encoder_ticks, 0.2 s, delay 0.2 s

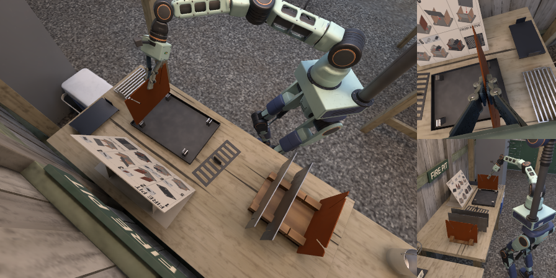R joints 38 80 77 43 -50 66 -48, 786 -94 213, 37 39 -84, 72 -70 -1, 2. Torso joints 376. Base. Camera 689 525 906, -13 -42 -90, -98 19 6
2482,2954,2922,2539,1485,2796,1506,2,376,0,0,2048

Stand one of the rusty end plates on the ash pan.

2498,2978,2941,2559,1456,2777,1512,0,374,0,0,2048
